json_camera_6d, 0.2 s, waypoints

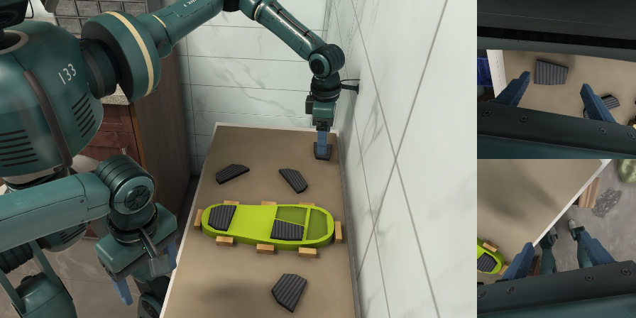R -144 191 646, 1 76 65, -68 48 -55, 77. L 215 -52 1012, 10 78 62, -27 62 -74, 84. Base. Camera 683, -1 -77 -64
{"right": {"position": [-0.144, 0.191, 0.646], "rotation": [0.730, 0.436, -0.527, -0.684, 0.476, -0.553], "gripper": 0.077}, "left": {"position": [0.215, -0.052, 1.012], "rotation": [0.958, 0.089, -0.273, -0.268, 0.619, -0.738], "gripper": 0.084}, "base": [0.000, 0.000, 0.000]}

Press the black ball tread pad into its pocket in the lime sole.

{"right": {"position": [-0.144, 0.192, 0.646], "rotation": [0.730, 0.436, -0.527, -0.684, 0.475, -0.554], "gripper": 0.077}, "left": {"position": [0.219, -0.052, 1.024], "rotation": [0.969, 0.062, -0.241, -0.226, 0.626, -0.746], "gripper": 0.084}, "base": [0.000, 0.000, 0.000]}
